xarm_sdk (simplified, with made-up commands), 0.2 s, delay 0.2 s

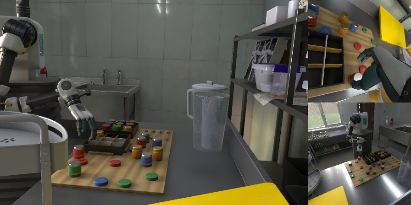R 308 -352 903, 1 -1 -100, 67 -74 2, 64, tips 15 7 124, 24 86 125, 7 86 125, -10 40 66, -22 39 60. Base. Camera 370 -1476 1253, 20 96 -18, 98 -19 3
arm.set_servo_cartesian([307.7, -352.2, 903.1, 179.1, -0.2, 41.9])
arm.set_gripper_position(566)
arm.move_thumb(14.7, 7.2, 124.3)
arm.move_index(24.0, 86.3, 125.3)
arm.move_middle(6.7, 86.0, 125.3)
arm.move_ring(-9.9, 40.2, 66.0)
arm.move_little(-21.6, 38.7, 60.0)
base.move(0.0, 0.0, 0.0)

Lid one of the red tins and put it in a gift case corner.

arm.set_servo_cartesian([301.5, -385.5, 902.4, 179.6, -0.3, 41.9])
arm.set_gripper_position(565)
arm.move_thumb(14.8, 7.3, 124.3)
arm.move_middle(6.7, 85.9, 125.4)
arm.move_ring(-9.9, 40.2, 65.6)
arm.move_little(-21.4, 38.6, 59.9)
